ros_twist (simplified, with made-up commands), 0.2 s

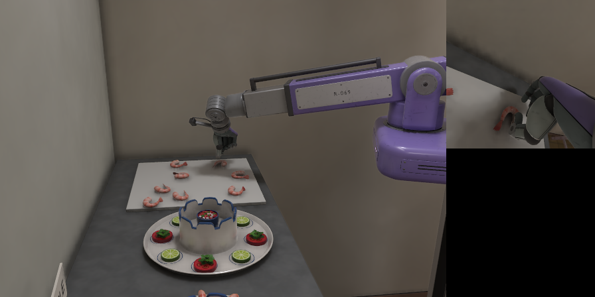R 650 -113 41, 0 0 -100, 6 -100 0, 9, tips 17 28 104, 18 68 105, 6 36 87, -8 32 78, -18 32 71. Base. Camera 244 1231 532, 27 -91 -31, -96 -28 -1

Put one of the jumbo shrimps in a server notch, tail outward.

twist: {linear: {x: 0.000, y: -0.006, z: -0.004}, angular: {x: 0.00, y: 0.00, z: 0.00}}
gripper: {position: 0.009}
thumb: {thumb_x: 0.000, thumb_y: 0.000, thumb_z: 0.000}
index: {index_x: 0.000, index_y: 0.000, index_z: 0.000}
middle: {middle_x: 0.000, middle_y: 0.000, middle_z: 0.000}
ring: {ring_x: 0.000, ring_y: 0.000, ring_z: 0.000}
little: {little_x: 0.000, little_y: 0.000, little_z: 0.000}
cmd_vel: {linear: {x: 0.000, y: 0.000}, angular: {z: 0.00}}
